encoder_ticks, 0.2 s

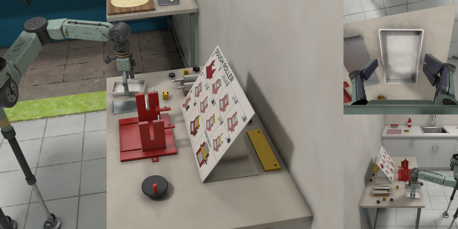R joints -87 100 88 102 -101 -90 -16, 638 289 32, 0 0 -100, -2 100 0, 107. Torso joints 606. Base. Camera 910 -1020 889, -5 78 -62, 100 3 -5
1062,3189,3045,3208,904,1022,1861,107,606,0,0,2048

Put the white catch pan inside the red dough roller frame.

1063,3179,3053,3210,916,1030,1858,107,606,0,0,2048
